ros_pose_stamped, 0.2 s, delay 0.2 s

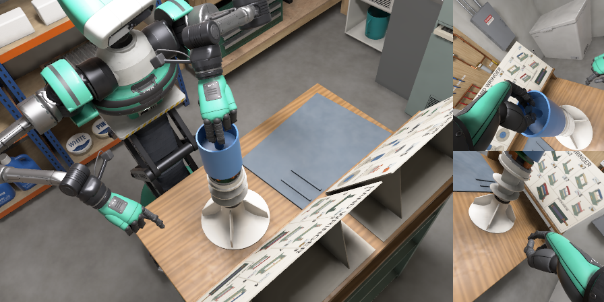R 436 -266 1031, 0 0 -100, 87 49 0, 0, tips 33 78 94, 29 110 121, 5 41 64, -10 38 59, -22 38 55. L 518 -18 1274, 1 1 -100, -87 50 -1, 12, tips 15 -33 124, 25 -59 125, 6 -61 125, -10 -42 56, -22 -42 51. Base. Camera 1040 -304 1964, -53 31 -79, 63 77 -12
right_pose: {position: {x: 0.4358, y: -0.2659, z: 1.0310}, orientation: {x: 0.505, y: 0.863, z: -0.001, w: 0.001}}
right_gripper: {position: 0.0000}
right_thumb: {thumb_x: 0.0329, thumb_y: 0.0779, thumb_z: 0.0940}
right_index: {index_x: 0.0286, index_y: 0.1096, index_z: 0.1212}
right_middle: {middle_x: 0.0053, middle_y: 0.0405, middle_z: 0.0642}
right_ring: {ring_x: -0.0098, ring_y: 0.0376, ring_z: 0.0586}
right_little: {little_x: -0.0217, little_y: 0.0376, little_z: 0.0546}
left_pose: {position: {x: 0.5185, y: -0.0179, z: 1.2738}, orientation: {x: -0.499, y: 0.866, z: 0.001, w: 0.009}}
left_gripper: {position: 0.0123}
left_thumb: {thumb_x: 0.0152, thumb_y: -0.0327, thumb_z: 0.1237}
left_index: {index_x: 0.0246, index_y: -0.0588, index_z: 0.1253}
left_middle: {middle_x: 0.0056, middle_y: -0.0612, middle_z: 0.1251}
left_ring: {ring_x: -0.0099, ring_y: -0.0423, ring_z: 0.0562}
left_little: {little_x: -0.0221, little_y: -0.0421, little_z: 0.0508}
base: {forward: 0.0000, left: 0.0000, turn_left: 0.000}

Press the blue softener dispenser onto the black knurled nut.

right_pose: {position: {x: 0.4357, y: -0.2657, z: 1.0311}, orientation: {x: 0.505, y: 0.863, z: -0.001, w: 0.002}}
right_thumb: {thumb_x: 0.0333, thumb_y: 0.0783, thumb_z: 0.0942}
right_index: {index_x: 0.0288, index_y: 0.1091, index_z: 0.1217}
right_middle: {middle_x: 0.0053, middle_y: 0.0406, middle_z: 0.0641}
right_ring: {ring_x: -0.0098, ring_y: 0.0375, ring_z: 0.0585}
right_little: {little_x: -0.0214, little_y: 0.0374, little_z: 0.0550}
left_pose: {position: {x: 0.5175, y: -0.0177, z: 1.2448}, orientation: {x: -0.499, y: 0.866, z: 0.001, w: 0.010}}
left_gripper: {position: 0.0000}
left_thumb: {thumb_x: 0.0188, thumb_y: -0.0590, thumb_z: 0.1129}
left_index: {index_x: 0.0212, index_y: -0.0439, index_z: 0.1194}
left_middle: {middle_x: 0.0053, middle_y: -0.0483, middle_z: 0.1193}
left_ring: {ring_x: -0.0100, ring_y: -0.0425, ring_z: 0.0562}
left_little: {little_x: -0.0214, little_y: -0.0414, little_z: 0.0514}
base: {forward: 0.0000, left: 0.0001, turn_left: 0.000}
